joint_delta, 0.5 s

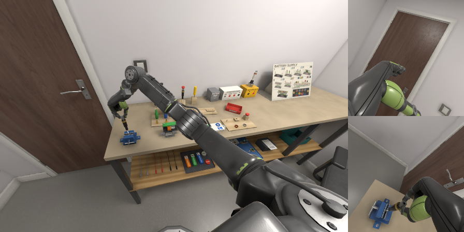R joints 75 2 -38 54 64 -87 -34, 610 16 1027, 1 0 -100, 33 94 0, 3, tips 14 34 124, 16 58 126, 7 45 63, -10 43 56, -22 42 51. L joints 41 72 10 142 48 -69 113, 413 274 1334, 78 -61 -16, -62 -68 -40, 96, tips 15 12 123, 21 -106 124, 4 -106 125, -13 -107 122, -28 -104 102. Torso joints 409. Base. Head -25 39. Camera 101 -33 1389, 70 -32 -63, -42 -91 0

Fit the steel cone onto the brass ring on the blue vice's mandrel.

R489502498504497507497497t502508498i501492498m500500500r500500501l500500500 L499500501500500500499500
